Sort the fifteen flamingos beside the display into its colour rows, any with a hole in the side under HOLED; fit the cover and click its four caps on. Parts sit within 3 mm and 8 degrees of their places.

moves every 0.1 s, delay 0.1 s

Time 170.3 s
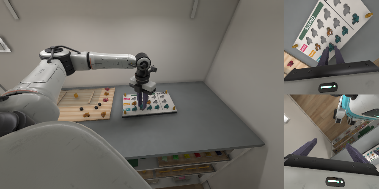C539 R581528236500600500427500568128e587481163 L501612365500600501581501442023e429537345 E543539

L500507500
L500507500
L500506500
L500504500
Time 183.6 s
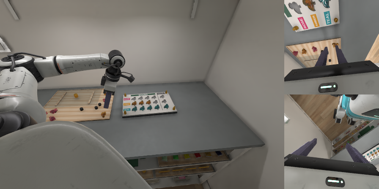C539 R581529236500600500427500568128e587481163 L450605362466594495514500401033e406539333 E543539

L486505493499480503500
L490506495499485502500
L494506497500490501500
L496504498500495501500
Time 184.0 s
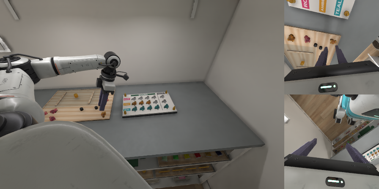C539 R581529236500600500427500568128e587481163 L444607358465592481546499411033e404540331 E543539

L498503499500498501500
L500502500500499500500
hold
L500500500
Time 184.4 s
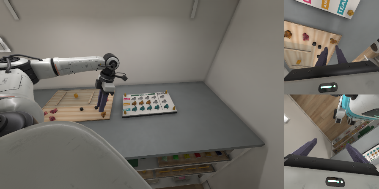C539 R581529236500600500427500568128e587481163 L443608358466592480551500414033e403540331 E543539

hold
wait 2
L499496505501502499500
L498493510502505498500
L497492519502510496500
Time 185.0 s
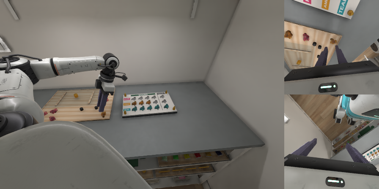C539 R581529236500600500427500568128e587481163 L443608359466592481550500413033e403540331 E543539

L496494527502515494500
L495496537503520492500
L495498544503524490500
L494500548503527488500
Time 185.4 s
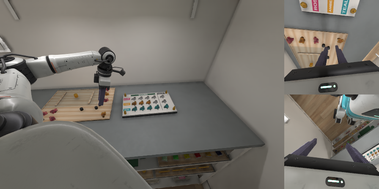C539 R581529236500600500427500568128e587481163 L441605370471595491530500405033e402539330 E543539

L494501549502528487500
L494504546500526488500
L496508541500524489500
L497513532500519491500
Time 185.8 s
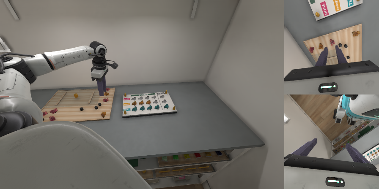C539 R581529236500600500427500568128e587481163 L439605391488599500490499400033e402539330 E543539

L497515524499514494500
L499516516499510496500
L500514511500507497500
L499509506
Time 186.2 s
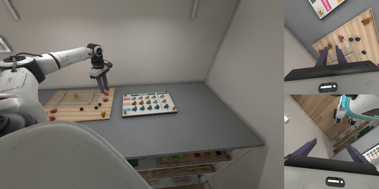C539 R581529236500600500427500568128e587481163 L437611402498600500468500405033e407540334 E543539

L499505502500501499500
L500502501500501500500
hold
hold
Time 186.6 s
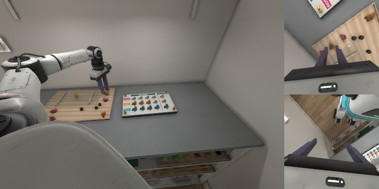C539 R581529236500600500427500568128e587481163 L437614404500600500464500407033e408541335 E543539

hold
hold
L500503500
L500506500500499500500
L500508500
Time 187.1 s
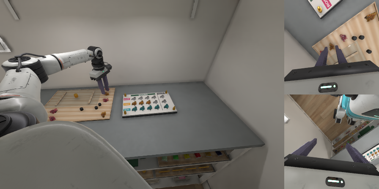C539 R581529236500600500427500568128e587481163 L437615404500600500464500407033e408541335 E543539

L500508500
L500506500
L500503500
hold
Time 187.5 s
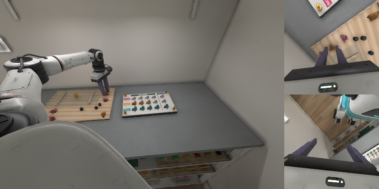C539 R581529236500600500427500568128e587481163 L437618404500600500465500406033e408541335 E543539

hold
L500500500500500500467
hold
hold
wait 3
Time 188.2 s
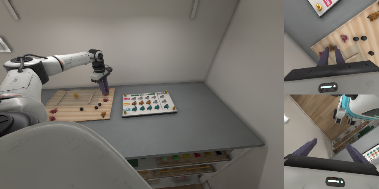C539 R581529236500600500427500568128e587481163 L437618404500600500465500406023e408541335 E543539

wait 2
L500497500
L500493500
L500488500
L501484500
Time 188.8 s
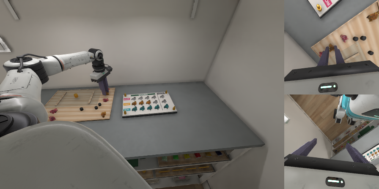C539 R581529236500600500427500568128e587481163 L437617404500600500465500406023e408541335 E543539

L504483499500498500500
L510483498500496500500
L520485496500493500500
L529488493500489500500
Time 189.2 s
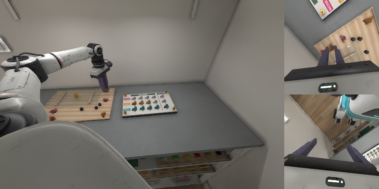C539 R581529236500600500427500568128e587481163 L439609403500600500468500405023e408540335 E543539

L539491491500485500500
L547494489500482500500e514497510
L552497488500480500500e519497512
Re501500500 L555499487500479499500e523498513
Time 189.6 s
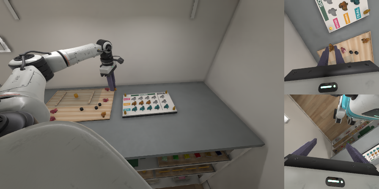C539 R581529236500600500427500568128e587482163 L455606399499600501489501401023e413540338 E543539

L556501487500479499500e526500515
L556500488500478499500e529501514
L556500487500478500500e533500514
L555500487500478500500e535500513
